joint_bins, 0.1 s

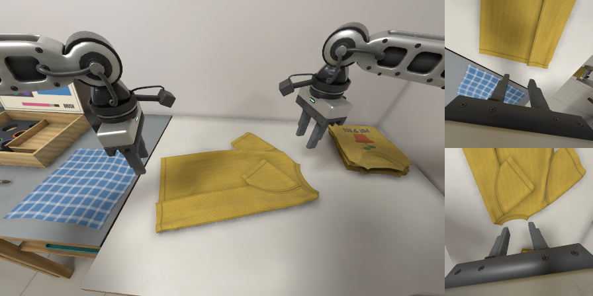R joints 105 64 -99 108 -83 92 -46, 415 -299 945, 0 0 -100, 100 0 0, 40. L joints 107 33 -102 105 -77 84 -20, 417 104 946, 0 0 -100, -100 0 0, 40. Torso joints 352. Base. Head -12 43. Camera 121 -17 1230, 72 -15 -68, -21 -98 0

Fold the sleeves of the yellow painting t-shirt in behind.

128 128 128 127 128 128 128 93 128 128 128 128 128 128 128 92 128 128 128 128 128 128
